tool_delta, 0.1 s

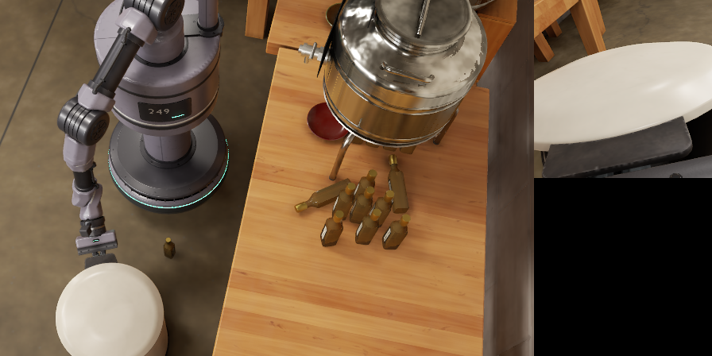R -313 1879 608, 21 56 -81, -97 0 -25, 3. Camera 2298, 8 89 46, 100 -9 0

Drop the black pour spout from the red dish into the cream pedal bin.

R500500500500500500517
